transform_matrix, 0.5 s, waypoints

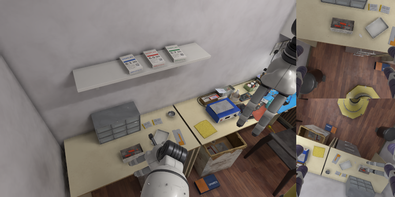R 443 -148 790, 0 0 -100, 0 100 0, 202, tips 29 -117 235, 29 116 235, -29 116 235, -29 -116 235. L 744 155 383, 44 -13 -89, -23 -97 3, 202, tips 29 117 235, 29 -117 235, -29 -117 235, -29 117 235. Camera 420 519 1345, 50 -50 -71, -71 -71 1
right matrix: -1.000 0.000 0.001 0.443 0.000 1.000 -0.001 -0.148 -0.001 -0.001 -1.000 0.790; gripper: 0.202; thumb: 0.029 -0.117 0.235; index: 0.029 0.116 0.235; middle: -0.029 0.116 0.235; ring: -0.029 -0.116 0.235
left matrix: 0.869 -0.232 0.437 0.744 -0.192 -0.972 -0.133 0.155 0.456 0.032 -0.889 0.383; gripper: 0.202; thumb: 0.029 0.117 0.235; index: 0.029 -0.117 0.235; middle: -0.029 -0.117 0.235; ring: -0.029 0.117 0.235

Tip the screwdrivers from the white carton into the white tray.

right matrix: -1.000 0.000 0.000 0.443 0.000 1.000 0.000 -0.149 0.000 0.000 -1.000 0.790
left matrix: 0.743 -0.317 0.589 0.866 -0.235 -0.948 -0.214 0.131 0.626 0.020 -0.779 0.238; index: 0.029 -0.117 0.234; middle: -0.029 -0.117 0.234; ring: -0.029 0.117 0.234
